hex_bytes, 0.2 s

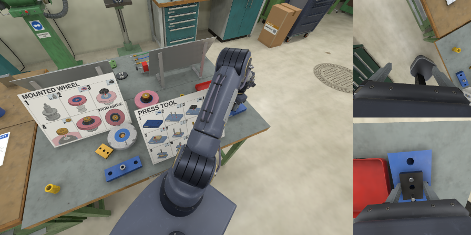R 341 699 586, 0 100 -1, 44 -1 -90, 57. L -602 412 -208, 0 100 0, 23 0 97, 110. Base. Head -52 55. Camera 739, 0 82 58, 100 0 0

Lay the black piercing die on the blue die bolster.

80080080080080080061D800800800800800800000800800800800800
